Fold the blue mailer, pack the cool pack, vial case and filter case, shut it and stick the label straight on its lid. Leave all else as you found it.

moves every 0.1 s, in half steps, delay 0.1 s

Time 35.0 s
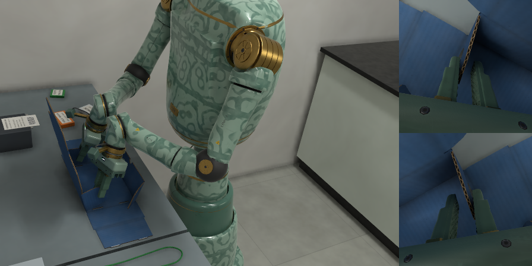C532 R431728560463593497481495598020e469681632 L454727515476593470432506573020e532680500

R499500503500486496530 L503500497504512498530
R496502512495462489500 L507500486512536497500
R494486522493444483522 L510484478518554497522
R489452526491444478500 L514452472522556495500
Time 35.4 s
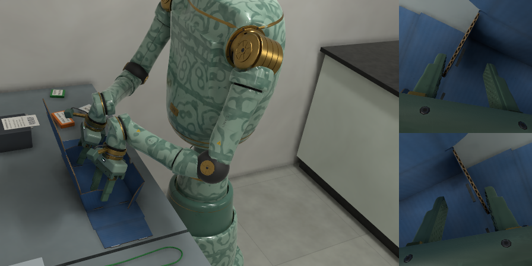C532 R430728561468594490464498593065e464679639 L455727513473594479445503583065e536677491

R477426518491462469507e437458537 L503426471530538488507e496452424
R460420502499492455500e426452483 L478420468537508474500e449448450
R453432507506512452500 L476432458534490466500
R464456543511514465500 L512458445522486469500
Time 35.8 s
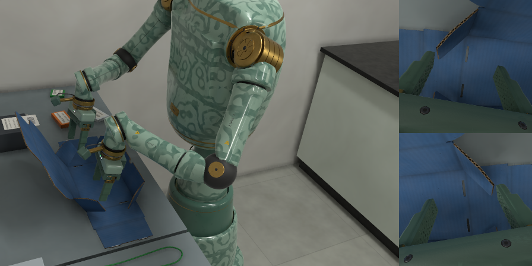C532 R424714564495598483448512585078e451670640 L454713507482598505461488591078e530667479

R484484585515510483500 L557486435506490478500
R502504608514504496500 L585506434495496487500
R507528605512500504500 L587528439490498491500
R506554593510500504500 L576552449489500494500
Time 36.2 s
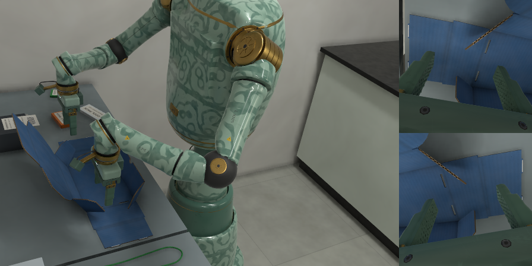C532 R421711581504600492454509588078e449666653 L466711494495600508454491588078e540663471

R505576569508500503500e544520542 L558576463
R509594546 L541596479
R510586524 L525586492
R506548508 L510546498
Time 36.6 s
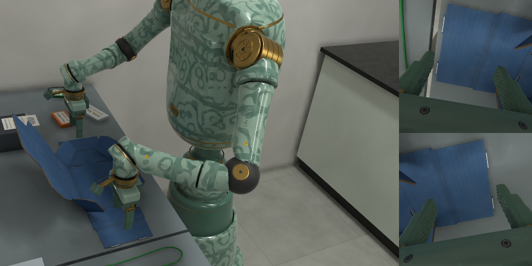C532 R422728594503600496454504589078e458670659 L477728488498600504454495589078e549667473

L500512500498500501500
hold
hold
hold
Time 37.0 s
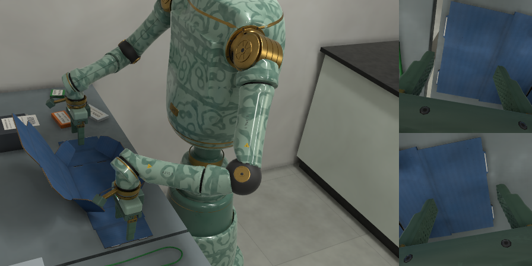C532 R422732594502600496454504589078e458671659 L477732488498600504454496589078e550667473

R502520499 L501518502
R506536498500502500500 L499536503500502500500
R507536497 L500538504
R504524498 L498526505
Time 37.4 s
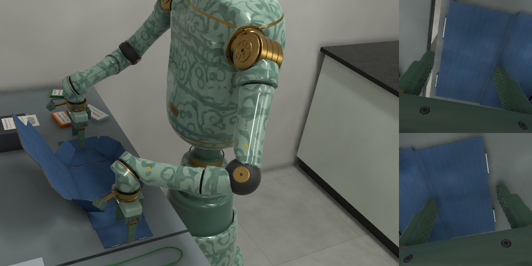C532 R423736594502600497455504589078e460672657 L477736488498600504455496589078e549669476

R500514500
hold
R502506499500500500503
R502506499499500498503
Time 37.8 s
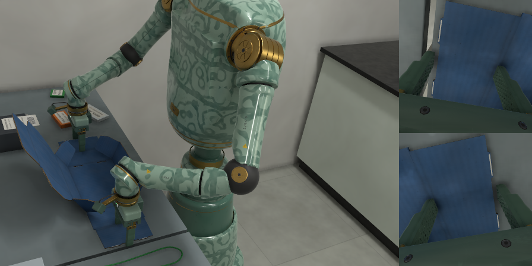C532 R423738594502600497455504589078e460673657 L477738488498600503455496589078e549669476

R502506499499500498503
hold
hold
hold
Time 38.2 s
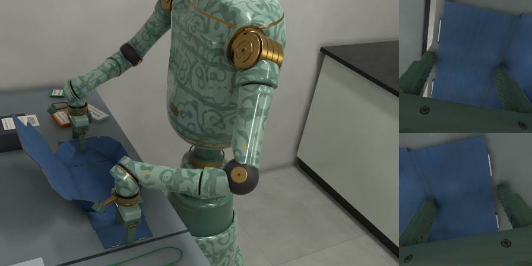C532 R423738594502600497455504589081e460673657 L477738488498600503455496589078e548669476

hold
R502504499
R503502497 L499500503
R505500491 L496500510
R508500484 L494500516e495510513
L493500514
hold
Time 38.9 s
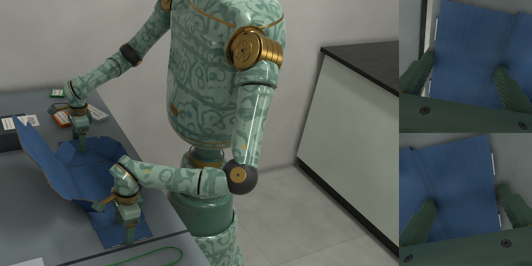C532 R424738592502600497455504589082e460673656 L476738490498600503455497589079e548671478

R504502494497500499497 L497500508
R504502494497500499497
hold
hold
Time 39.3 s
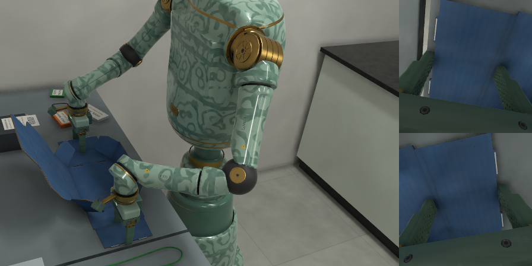C532 R424738593502600497455504589080e460673656 L476738490498600503455497589079e548671478

hold
R505496491 L496494510
R505490491 L496488510
R506480489 L496480512
R508474488 L495474515
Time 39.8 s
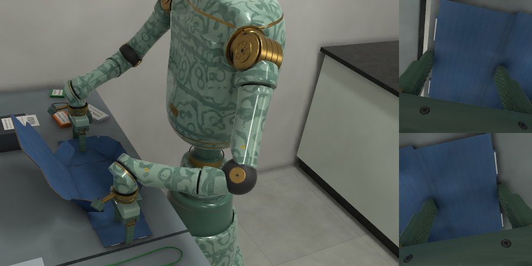C532 R424736593502600497455503589080e460673656 L476736490498600502455498589079e548670477

R508466484497500499500 L493466518
R510462476 L489462524
R515458468 L485458530
R521458461 L481458538
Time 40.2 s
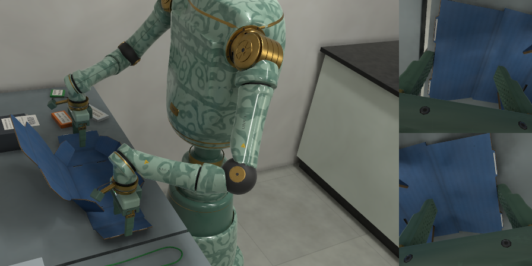C532 R424729590501600499455502589081e458671656 L475729492499600501454498589080e546669476

R525460451491498495500 L478460551508500503500
R530466442486498493500 L474466561513500505500
R532476432476498489500 L470476567524502511500
R530484437467498483500 L472484564534502514500
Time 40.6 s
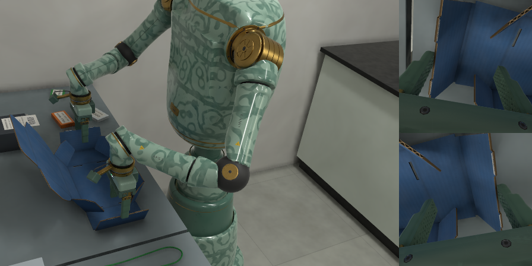C532 R429720581503600493455508589080e455671652 L470720501496600506454492589079e542668476

R514490472472498486500 L488488529529500512500
R494494516483500490505e514500533 L509492485518500507506
R477494549487500495500e514492548 L525494451513500505500
R471496564487500495513e513486557 L532496437513500505510
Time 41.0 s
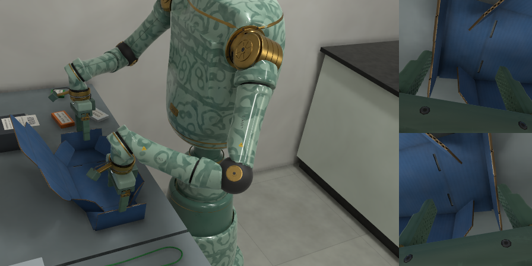C532 R428718584511597479456523587094e457671657 L472718498489597521456477587094e547667474

R475508565486500493500 L534508442514500507500
R485518552484500492500 L532518456515500509500
R495516530 L520516476
R498506512 L508506492503500503500
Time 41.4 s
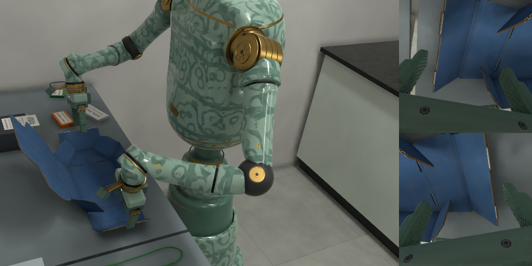C532 R425720592515595471457533584094e461669666 L477720491485595528457468584094e558665471

hold
L500500500
R502504499500500500504 L500504500502500499503
R501528493497500497500 L498528505504500500500
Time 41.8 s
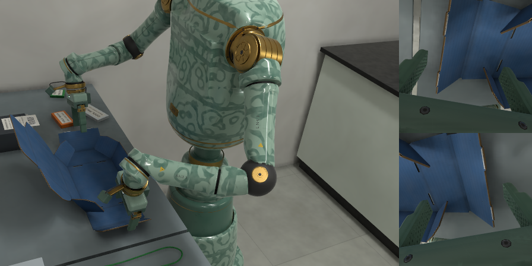C532 R425721593515595471457532584098e461669666 L477721491485594529457467584097e558665471

R501552487494500496482 L491550510505500502482
R504546479 L488544522
R508522477501500502470 L484522528498500501473e485522526
R510500478 L487502527
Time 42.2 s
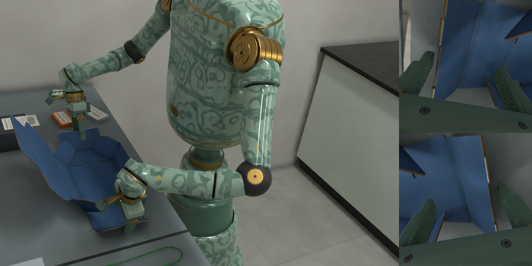C532 R426729589517594469458535584056e463672662 L474729495484594531458465584056e555669475

R509494485501500502470 L493494518499498498470
R501496497 L501496502
R494502511 L504502490500500500500
L506502489
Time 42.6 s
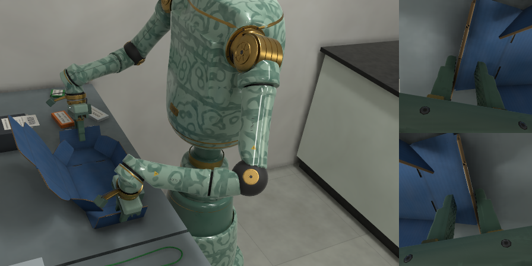C532 R426728588516594470457534584026e463672661 L474728496485594530457466584026e555670476

hold
R501498502
R501498502500500500494 L500500500500500500494
hold
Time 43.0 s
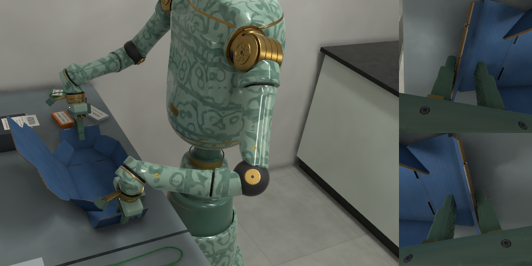C532 R426728589516594469457534584020e463672662 L474728495484594530457466584020e555669476

R500500500
R500500500500500500480 L500498500500500500480
hold
hold
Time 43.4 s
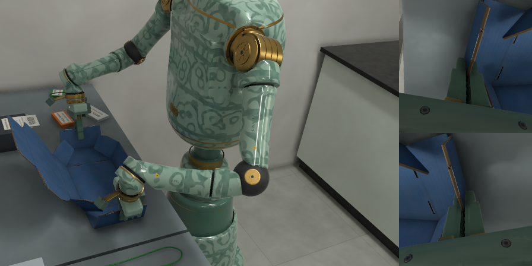C532 R426728589516594469457535583002e463672662 L474728495484594531457466584002e555669476

hold
R500490500503500501500 L501490502497500499500
R501480497505500502500 L499480503495500498500
R503468492509500505500 L496468506492500497500
R506460489511500506500e485494491 L496462510490500496500
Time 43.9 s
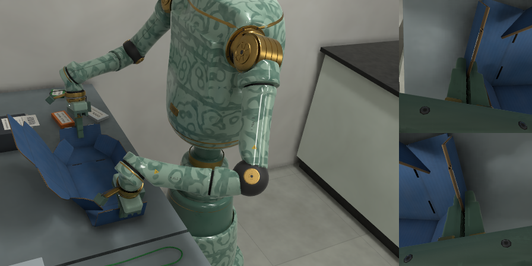C532 R426725588514595473457530585002e461671662 L474725496486595527457470585002e554668474

R509454481511500506500 L491454521489500494500
R514452472510500504500 L486450530489500494500
R518450460510500504500 L482450540489500494500
R522452454513500505500 L478454546489500494500
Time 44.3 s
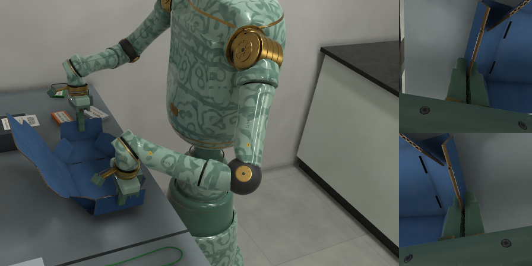C532 R428715584509598483455519587002e456669658 L472715500491598516455481587002e547666473

R527458445516500506500 L475458554486500493500
R529466440516500506500 L473466559486500493500
R531476439513500505500 L470476563486500493500e426502531
R531484439510500504500 L472484562489500494500
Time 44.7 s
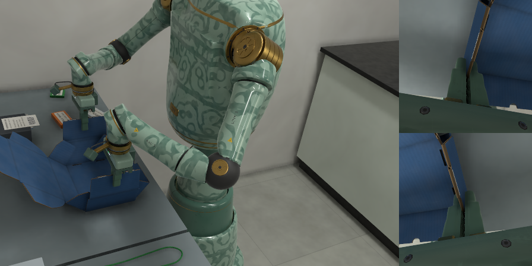C532 R434708573503600495454506589002e449668645 L466708511497600505454494589002e532665476

R529494445509500505500 L475492558491500495500
R525500451509500505500e499504440 L479498548495500498500
R522506454511500506500 L491500521500500500500
R523510456516500508500 L506498493509500505500
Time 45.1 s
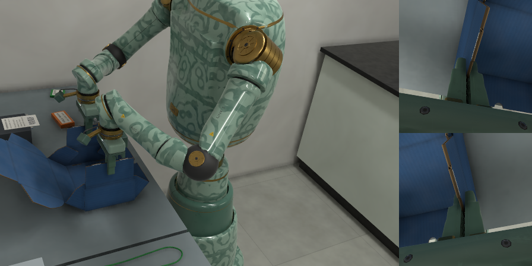C532 R439709563499600503454496589002e448667632 L462708519500600500454500589002e523665481

R525514455525500513500 L518498466519500509500
R523516458532500515500e481464408 L527502452530500514500
R518516466530500514500e479456418 L530508446532500515500
R509512481519500509500e484464446 L526512448532500515500
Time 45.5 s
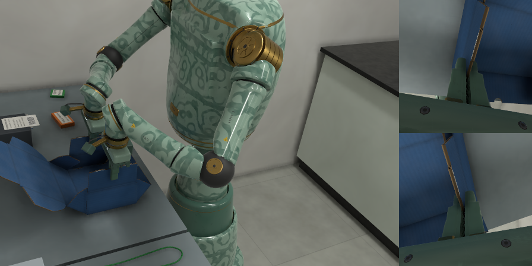C532 R443711555488596525455472585002e444660614 L467709510491598516455482587002e538666475

R495498513495502498500 L520514459529500512500
R481484543472502486500 L515514468524500510500
R470480567457502479500 L513516479518500507500
R464484576453502476500 L511516485516500506500e533508506
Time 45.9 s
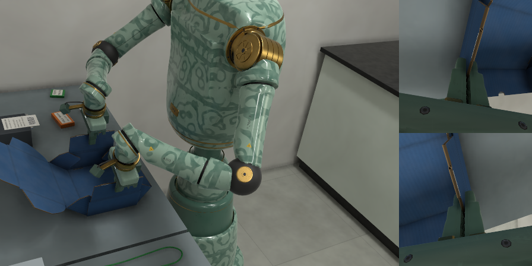C532 R439708563497600507454492588002e441661628 L471711502482592534458462582002e551666472

R463496578451502475500 L508518488513500505500
R465506577451502475500e548518647 L507514486511500506500
R467516570453502476500 L506512489510498504500
R472520557460502482520 L504508490509498505520
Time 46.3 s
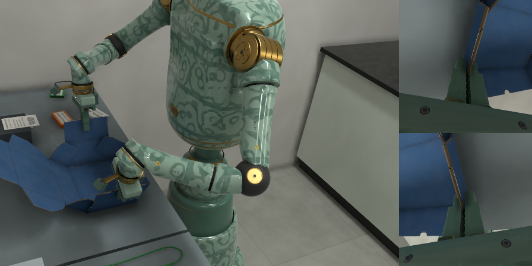C532 R431710578515595473456531585005e449664657 L472714500479588542460453578002e556668474

R483514533476502490500
R494506511
L502500499
R502498499500500500506 L502498499500500500506
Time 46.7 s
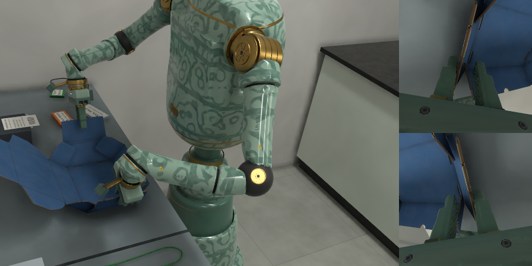C532 R430711581517593467458537583022e453664664 L472714499478588543460452578022e557668474

R500486504 L504488494
R495472509502500499500 L508474488500500500508
R486450508504500498500 L523458471
R477434501507498497500 L540450455501500502519
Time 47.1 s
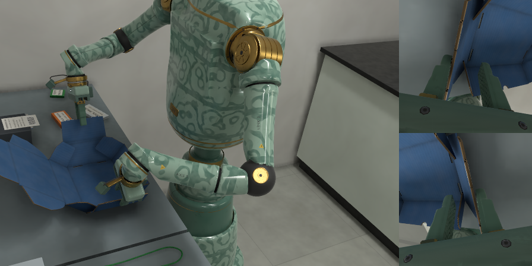C532 R428706582517593468458537583028e450661665 L474710496478588543460452578036e559665471

R466442475516496496500 L559470445503500501500
R454462448523494493503 L569498447e569466484
R451480429527492491500 L549510467
R451494429525488492500 L521504487
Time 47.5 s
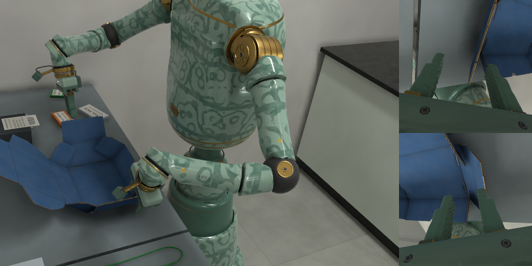C532 R420697573523596482456527586031e437654648 L486707487477587544460450577055e572657467

R461528443515480494500
R473562457505472496503e509518407
R482586467499468498500
R485586469496470500500
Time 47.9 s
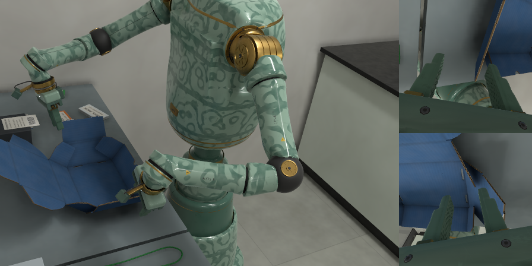C532 R413709562529595494440523576034e437655627 L487707486477587544460451577055e572657466

R492556482496480502500
R498522494
hold
L501500502501500502500
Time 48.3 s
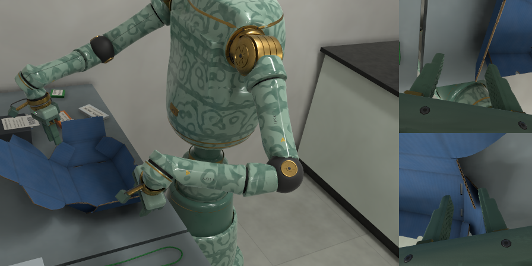C532 R412714560529595494435524572034e439656622 L487707486477587544460451577055e572657466

hold
hold
R498510501494492490500 L501524493504502500500
R497522499488484481495 L501552491508502503500
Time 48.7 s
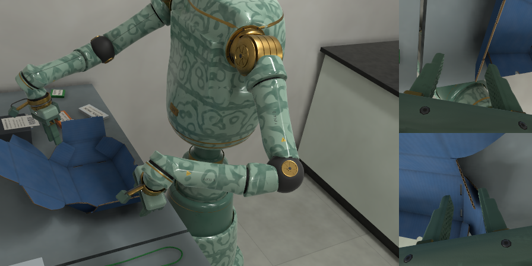C532 R412715560531595494435527571034e439656621 L487708486477586545461449577055e572658467

R509546496488484481500 L494568507513502505500
R521564493491490489495 L487570525515500509500
R524558496496496495500 L485570537516500508500
R516538498497498499496 L486564538514500507500
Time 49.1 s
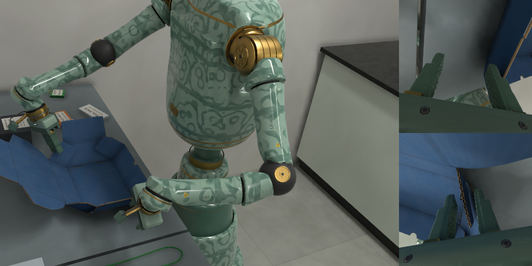C532 R415726559542590491432538563024e442657614 L484723490473580554465439571055e569666475

R508518499500500500500 L486536530509500505500e488530533
L493508518
R502500499 L497494508
hold
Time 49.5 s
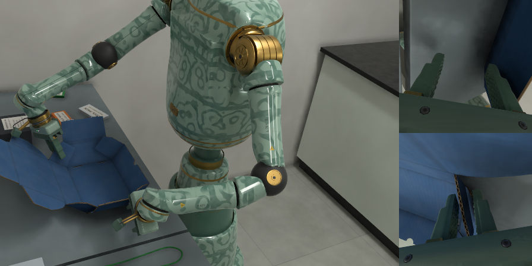C532 R416728559542590491432538563020e443658613 L482727494471577557466436569055e567670479

hold
R500498500500500500480
hold
hold
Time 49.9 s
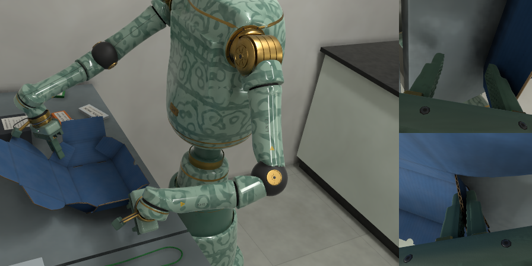C532 R416728559542590491432538563002e443658613 L482727494471577557466436569055e567670479

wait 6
R501498502
hold
hold
hold
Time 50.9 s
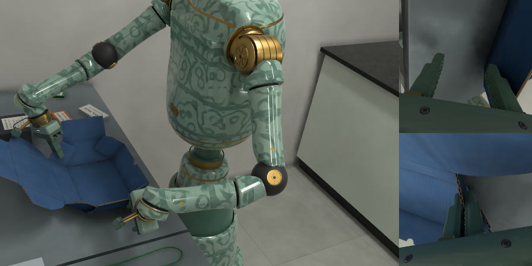C532 R416728559542590491432538563002e443658613 L482727494471577557466436569055e567670479

R506498498510512513500 L499498503
R511496495518524527500
R516494498518530533500 L500496504
R517494499513530536500 L500494504
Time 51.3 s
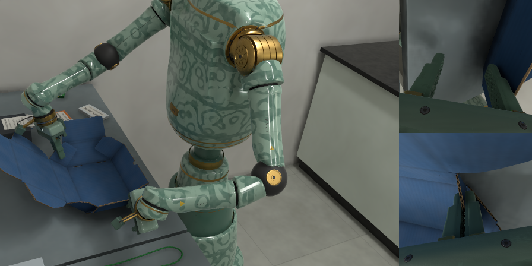C532 R418728558526596494438521575002e444662621 L482727494471577557466436569055e567670479

R517496499509530537500 L497492508
R517498499505528539500 L494490511
R519500499500526541500 L495488513
R520502500494524544500 L495488513
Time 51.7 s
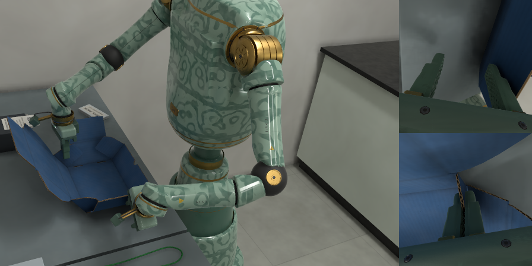C532 R421727558496600495452502587002e447667629 L481725496471577557466436569055e567670479

R520504502490520543500 L495488513499500498500
R519504505488518544500 L495486513
R519506505484514544500 L495488513
R518510506483510542500 L495488513498500501500
